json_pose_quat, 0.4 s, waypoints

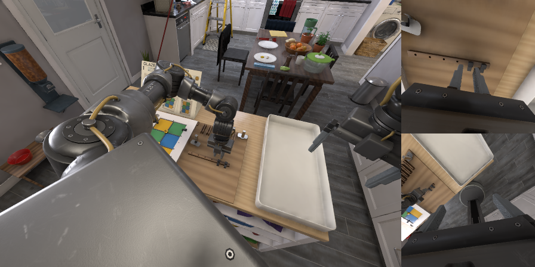R 457 -25 1305, 0 0 -100, 0 -100 0, 110. L 445 306 959, 0 0 -100, 42 -91 0, 24. Base. Head 48 50. Camera 102 57 1618, 43 48 -77, 74 -67 0
{"right": {"position": [0.457, -0.025, 1.305], "rotation": [0.000, 1.000, 0.000, 0.000], "gripper": 0.110}, "left": {"position": [0.445, 0.306, 0.959], "rotation": [0.000, -0.977, -0.214, 0.000], "gripper": 0.024}, "base": [0.000, 0.000, 0.000], "head": [0.839, 0.872]}

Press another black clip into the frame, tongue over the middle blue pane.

{"right": {"position": [0.456, -0.025, 1.304]}, "left": {"position": [0.445, 0.297, 0.942], "rotation": [0.000, -0.971, -0.241, 0.000]}, "head": [0.837, 0.872]}
